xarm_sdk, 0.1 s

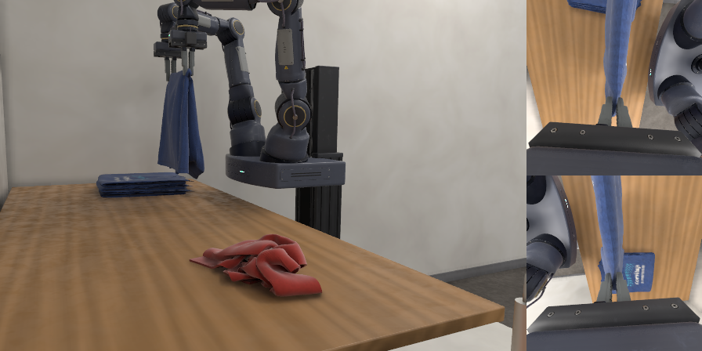R 367 -160 1236, 0 -1 -100, 100 -1 0, 7. L 368 77 1236, -1 0 -100, -100 2 1, 7. Base. Camera 761 1490 1086, -42 -90 -12, -91 42 1
right.set_servo_cartesian([367.2, -159.9, 1235.7, 179.9, 0.4, 89.3])
right.set_gripper_position(56)
left.set_servo_cartesian([368.3, 76.8, 1236.0, 179.7, -0.2, -90.9])
left.set_gripper_position(57)
base.move(0.0, 0.0, 0.0)

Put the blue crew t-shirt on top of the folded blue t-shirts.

right.set_servo_cartesian([366.6, -158.1, 1236.3, 179.9, 0.4, 89.4])
left.set_servo_cartesian([367.7, 78.6, 1236.2, 179.7, -0.2, -90.8])
left.set_gripper_position(55)
base.move(1.4, -60.4, -0.6)
